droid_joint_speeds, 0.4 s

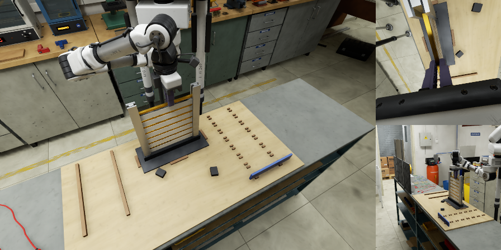R joints 53 97 -56 127 118 -111 -38, 555 55 281, 0 0 -100, 87 50 0, 7. Torso joints 671. Base. Camera 1018 149 695, -66 -5 -75, -6 100 -2

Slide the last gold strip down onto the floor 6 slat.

[0.00, -0.02, -0.02, 0.02, -0.03, 0.01, 0.00, 0.82, 0.000, 0.000, 0.000, 0.000]
